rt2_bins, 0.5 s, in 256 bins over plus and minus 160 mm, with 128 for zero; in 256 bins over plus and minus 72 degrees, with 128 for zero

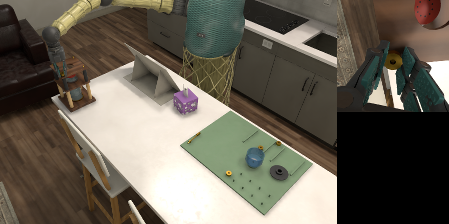R 910 -582 289, 0 1 -100, -67 74 1, 23. Base. Camera 1917 542 1250, -67 -30 -67, -42 91 1

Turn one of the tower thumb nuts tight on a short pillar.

0 128 128 128 127 128 27 255 128 128 128
